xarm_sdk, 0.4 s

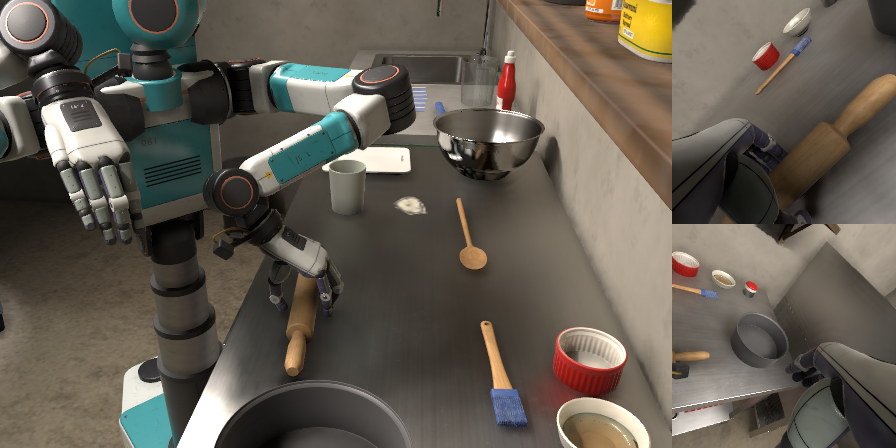R 447 -211 258, 0 0 -100, 100 0 0, 93, tips 15 -10 122, 21 103 119, 4 105 123, -13 105 119, -28 101 98. L 464 40 18, -4 4 -100, -70 -71 0, 57, tips 15 -11 122, 22 -85 123, 4 -83 123, -13 -82 120, -27 -85 106. Camera 1106 -374 565, -71 53 -47, 60 80 -2
right.set_servo_cartesian([447.4, -210.9, 257.8, -179.9, 0.0, 90.1])
right.set_gripper_position(850)
right.move_thumb(14.9, -9.7, 122.0)
right.move_index(21.3, 103.4, 119.1)
right.move_middle(3.9, 105.1, 122.9)
right.move_ring(-12.5, 105.4, 119.5)
right.move_little(-28.4, 101.5, 98.4)
left.set_servo_cartesian([464.2, 40.3, 17.7, -179.9, 3.4, -44.8])
left.set_gripper_position(524)
left.move_thumb(14.9, -11.4, 121.9)
left.move_index(21.7, -84.7, 123.1)
left.move_middle(4.0, -82.9, 123.0)
left.move_ring(-12.6, -82.0, 119.6)
left.move_little(-27.0, -84.8, 105.6)

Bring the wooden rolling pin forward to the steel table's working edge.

left.set_servo_cartesian([463.6, 40.3, 21.4, -179.9, 3.4, -44.8])
left.set_gripper_position(572)
left.move_thumb(15.0, -9.1, 122.3)
left.move_index(20.6, -86.0, 123.1)
left.move_middle(3.8, -85.8, 123.0)
left.move_ring(-12.6, -86.9, 119.6)
left.move_little(-27.5, -89.5, 104.1)
